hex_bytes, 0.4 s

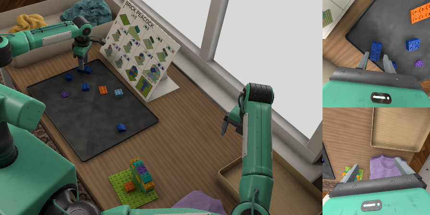R 352 947 766, 0 100 0, 81 0 -58, 110. L -248 1175 1353, -1 100 0, -24 0 -97, 43. Camera 1225, 7 73 68, 100 -10 0

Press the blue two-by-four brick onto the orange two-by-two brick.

8007FF80080080080000081A7ED8AD8188087E49AE
